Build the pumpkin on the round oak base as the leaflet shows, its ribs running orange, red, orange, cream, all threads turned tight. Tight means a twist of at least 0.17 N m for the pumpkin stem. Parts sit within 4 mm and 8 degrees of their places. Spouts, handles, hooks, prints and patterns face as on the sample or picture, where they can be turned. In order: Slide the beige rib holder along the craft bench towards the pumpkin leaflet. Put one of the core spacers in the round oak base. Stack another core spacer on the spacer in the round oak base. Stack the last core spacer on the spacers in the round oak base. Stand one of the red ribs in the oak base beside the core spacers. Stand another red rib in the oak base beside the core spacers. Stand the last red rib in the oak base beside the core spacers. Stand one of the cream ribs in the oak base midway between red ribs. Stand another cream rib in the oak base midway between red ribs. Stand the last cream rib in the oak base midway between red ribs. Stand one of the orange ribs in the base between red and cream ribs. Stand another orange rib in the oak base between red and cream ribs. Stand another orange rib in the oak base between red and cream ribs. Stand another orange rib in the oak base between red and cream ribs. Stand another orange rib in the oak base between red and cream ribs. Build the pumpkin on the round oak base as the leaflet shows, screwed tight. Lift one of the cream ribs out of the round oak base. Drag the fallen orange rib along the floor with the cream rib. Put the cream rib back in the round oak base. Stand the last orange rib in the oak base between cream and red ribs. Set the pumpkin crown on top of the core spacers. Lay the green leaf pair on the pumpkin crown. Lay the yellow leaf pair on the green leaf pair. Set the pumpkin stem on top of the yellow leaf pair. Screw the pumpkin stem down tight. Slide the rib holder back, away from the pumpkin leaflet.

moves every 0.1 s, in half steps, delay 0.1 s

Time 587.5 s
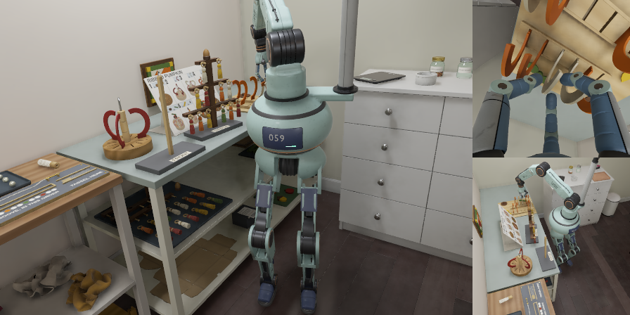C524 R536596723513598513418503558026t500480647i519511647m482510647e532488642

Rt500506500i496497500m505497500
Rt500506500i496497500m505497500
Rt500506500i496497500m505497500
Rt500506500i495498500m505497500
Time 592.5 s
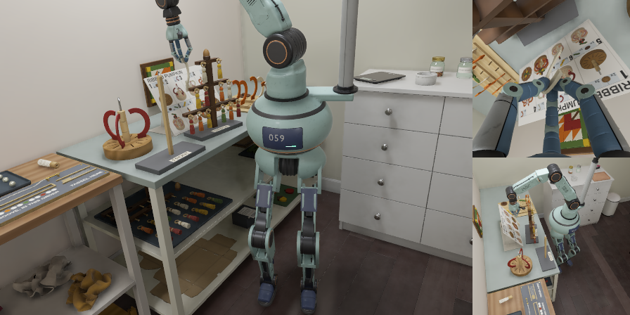C524 R437553643511599511402509520001t500489647i506504646m495505647e495462587

R421498426502486502500
R421504426502488502500
R419510428502490502500
R420516432502490502500
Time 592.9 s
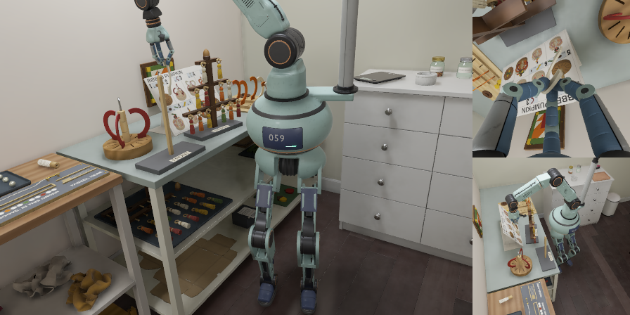C524 R417553625509598515401508510001t500489647i506504646m495505647e485466579

R420524434500490502500
R419532438500490502500
R418538442502492502500
R418546446502492502500
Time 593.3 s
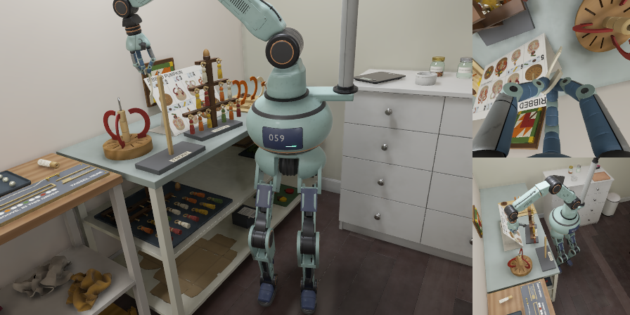C524 R402559613508598516400507504001t500489647i506504646m495505647e477473576

R421552450502492502500
R426558455502494502500
R433562460500496502500
R448562471500496502500
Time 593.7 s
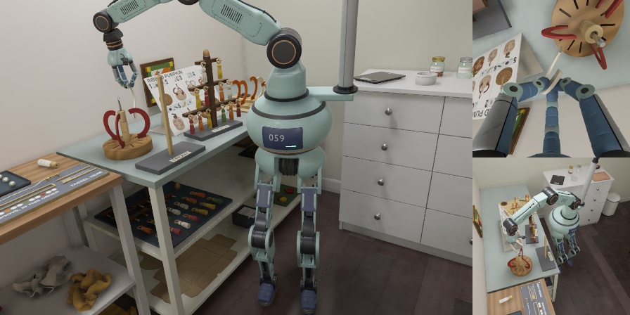C524 R385570602507598518400508499001t500489647i506504646m495505647e464487573

R469558486
R485548495
R496534499
R500518500500500500500
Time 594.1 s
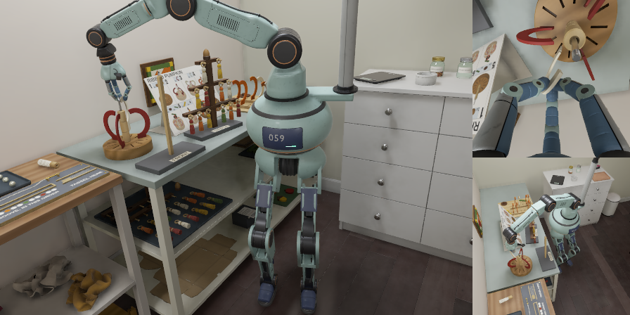C524 R378582599507598519400507498001t500489647i506504646m495505647e457500572

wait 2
R500500500
hold
R500504500
R500508502
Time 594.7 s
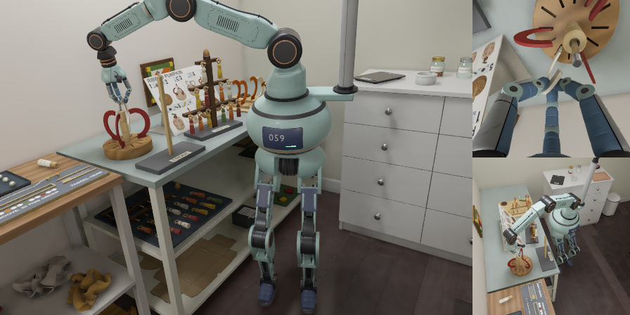C524 R378583599507598519400507498001t500489647i506504646m495505647e457500572

R500510502
R500510502
R500510500
R502510500
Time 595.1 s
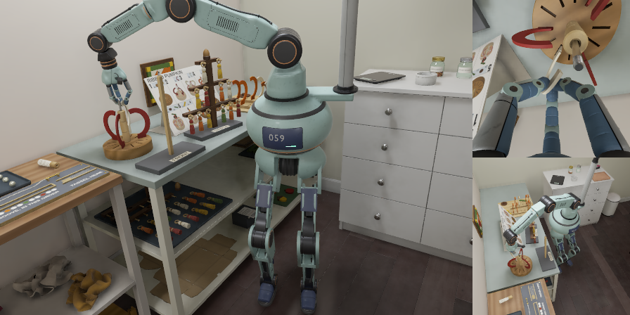C524 R378585599507598519400507498001t500489647i506504646m495505647e456501572

R502512500
R500510500
R500510500
R500512500
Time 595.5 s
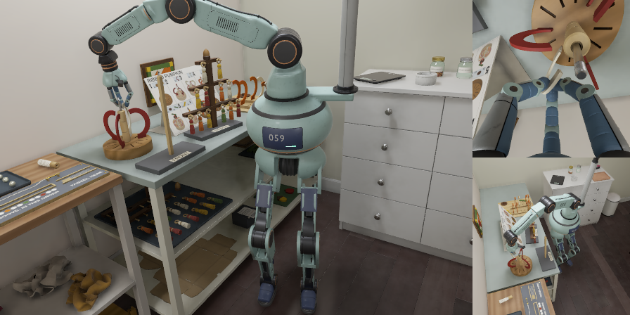C524 R379587599507598519400507498001t500489647i506504646m495505647e456501572

R500512500
R500510500
R500510500
R500510500
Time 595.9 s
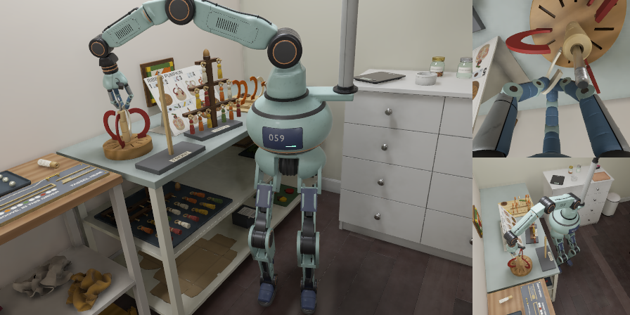C524 R379590599507598519400507498001t500489647i506504646m495505647e455502572

R500510500
R500510500
R500512500
R500510500
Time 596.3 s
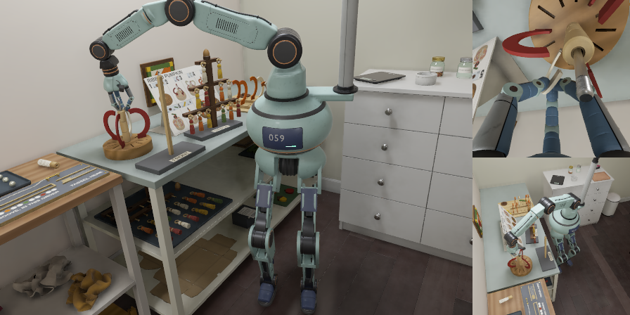C524 R379592599507598519400507498001t500489647i506504646m495505647e455503572

R500500500
hold
hold
hold
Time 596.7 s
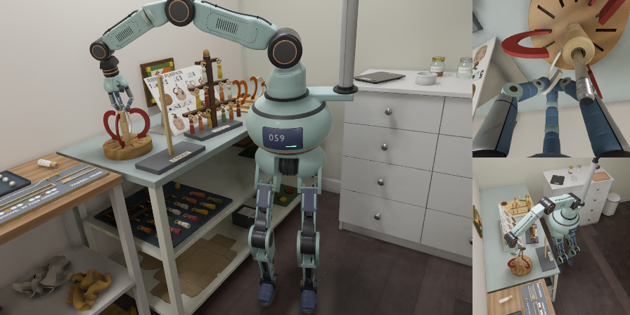C524 R379592599507598519400507498001t500489647i506504646m495505647e455504572

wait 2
Rt500513493i485491490m515490489
Rt500504498i496497497m505497497
Rt500499500i501501500m499501500
Rt500497500i503501500m497501500
Rt500495500i505502500m495503500
Rt500495500i505502500m494502500
Rt500497500m494502500
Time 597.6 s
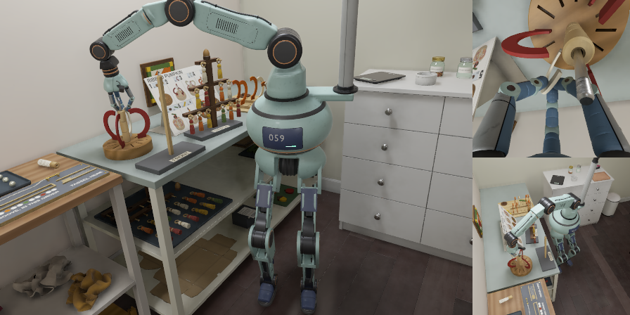C524 R379592599507598519400507498010t500484647i510506646m491507647e455504572

Rt500501500
Rm498500500
Ri501500500
R500496500
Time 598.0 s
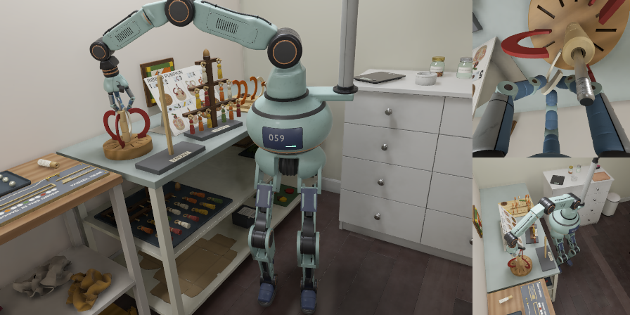C524 R379592599507598519400507498015t500484647i512508646m487508647e455504572

R500482498
R500466498t500493500i506503500m494503500
R504452499i507504500
R512444508t500494500
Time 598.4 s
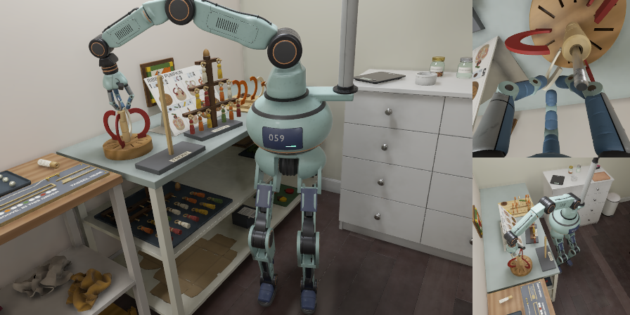C524 R378589599506598519400507498017t500483647i514508646m486508647e456502572

R529438523500502500500m497502500
R546440538500504500500
R561446551500506500500
R571454564500508500500
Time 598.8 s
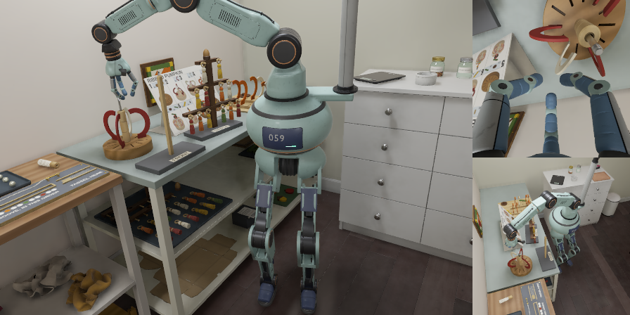C524 R384576603506598519400507499030t500477647i520512646m480511647e462491573

R574464569498510500500
R577472573498510500500
R577480573500510500500
R577484573500512500500
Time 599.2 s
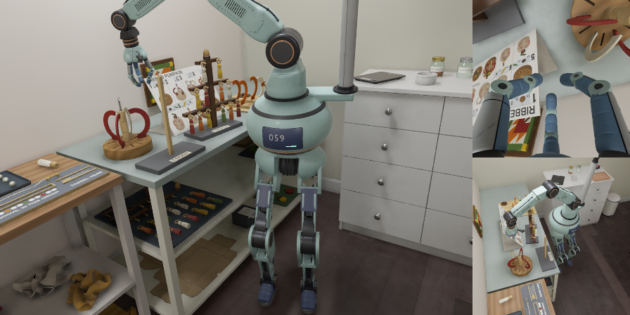C524 R400568618506598517400506505030t500477647i520512646m480512647e473478579

R575488575500512500500
R575490575500512500500
R577492575500512500500
R575494575498512502500
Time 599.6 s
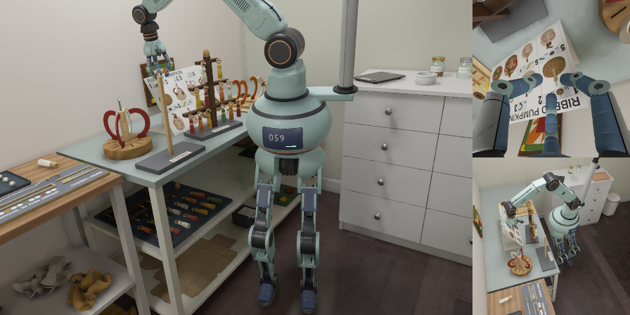C524 R419565636507598516401505515030t500477647i520512646m480512647e484469586

R578494577500512502500
R577494575500512500500
R577496575500512500500
R577498575500512500500
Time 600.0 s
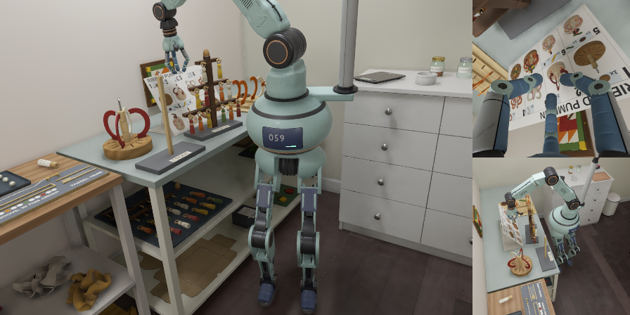C524 R434564650507599515403503523030t500477647i520512646m480512647e490466591

R579498574502512500500
R579498572502512500500
R581498572502512502500
R579498570500512502500
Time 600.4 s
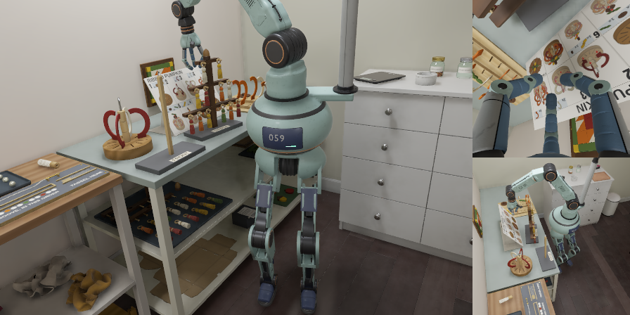C524 R451564666508599514405503531030t500477647i520512646m480512647e497464598

R581498572502512502500
R581500570502510502500
R581500570502510500500
R583500572502512500500
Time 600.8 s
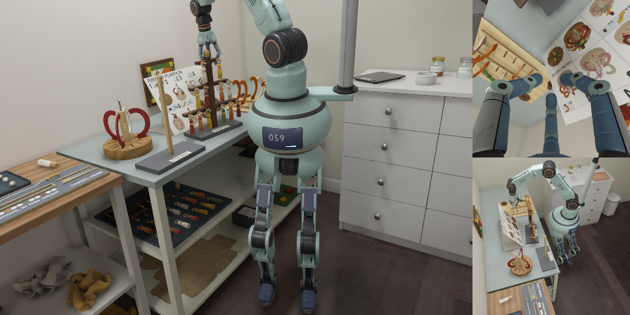C524 R471563683507599514408501540030t500477647i520512646m480512647e506465608

R583502570502510502500
R580506568502510502500
R582508568502510502500
R582510566502510502500
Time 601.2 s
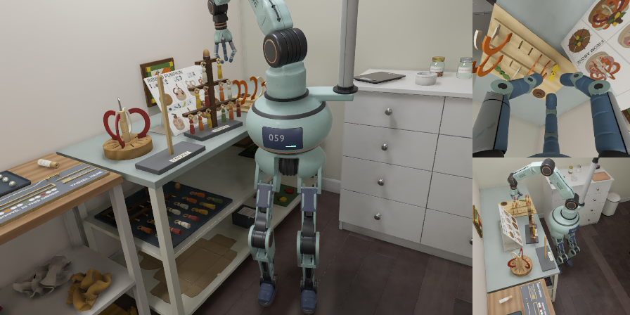C524 R489564699507599515412499547030t500477647i520512646m480512647e514467617

R582512568504508501500
R582518568504508501500
R580526564502508500500
R577532563502506500500
